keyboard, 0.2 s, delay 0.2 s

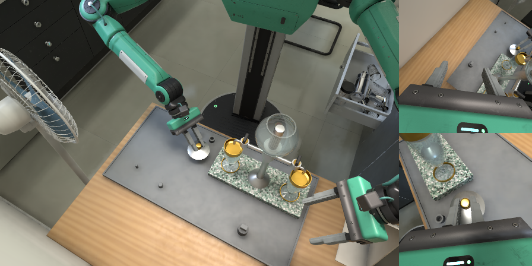R -6 857 498, 45 67 -58, -79 0 -61, 19. L 234 602 171, -67 74 1, 1 -1 100, 70. Base. Camera 925, 0 84 54, 100 0 0

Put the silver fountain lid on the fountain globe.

R> d4 r45 s1 q1 x7
